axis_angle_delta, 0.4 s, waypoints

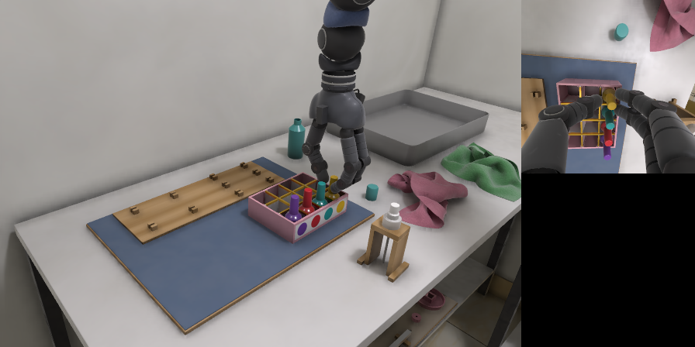R 691 -66 86, -7 -1 -100, -92 -38 7, 20, tips 0 -21 177, 15 21 178, -15 21 178. Camera 65 333 486, 82 -32 -48, -35 -93 3

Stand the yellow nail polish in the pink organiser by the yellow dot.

position: -0.5 1.9 4.9; rotation: 0.22 -0.97 0.02 2.1; gripper: 6.0; thumb: 0.0 -2.3 0.0; index: 0.0 2.3 0.0; middle: 0.0 2.2 0.0
